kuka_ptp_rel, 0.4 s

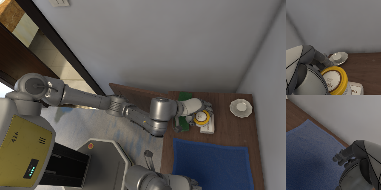R joints 83 37 -75 90 -126 75 -105, 670 -13 914, 0 0 -100, 100 0 0, 104, tips 9 -10 133, 25 112 135, 7 113 135, -11 113 131. L joints 36 15 -15 98 -9 -92 62, 745 255 913, 30 -9 -95, -76 -62 -18, 57, tips 13 -15 134, 25 -88 135, 7 -88 135, -11 -83 131. Torso joints 675. Camera 685 -45 1698, -24 44 -86, 97 15 -19

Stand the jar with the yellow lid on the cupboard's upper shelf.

R: PTP_REL {A1 -0.03, A2 -0.04, A3 -0.01, A4 -0.10, A5 0.00, A6 -0.05, A7 -0.06}
L: PTP_REL {A1 -8.83, A2 -0.44, A3 -3.48, A4 18.41, A5 -0.28, A6 -7.57, A7 -2.93}
L: GRIP(42.3)
L: SET_thumb({thumb_x 1.0, thumb_y 0.0, thumb_z 0.5})
